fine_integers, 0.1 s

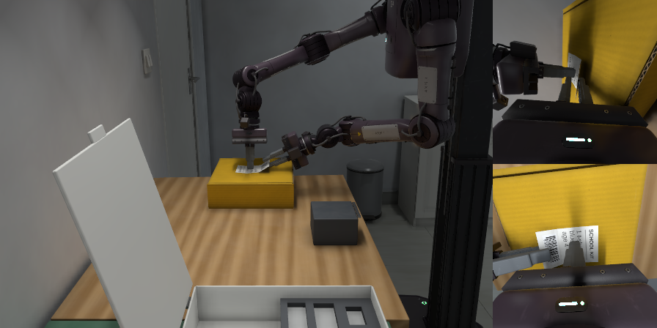R 559 5 96, -1 17 -99, 100 4 -1, 0. L 501 2 108, 91 4 -40, -40 -1 -91, 13. Base. Camera 381 1472 554, 12 -95 -29, -99 -12 -3
55878,489,9647,-20873,-21692,-1728,0,50146,231,10763,-15326,14711,-9560,1309,0,0,0

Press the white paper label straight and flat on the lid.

55915,515,9619,-20889,-21701,-1779,0,49824,293,10679,-15320,14717,-9573,1306,-15,-18,1
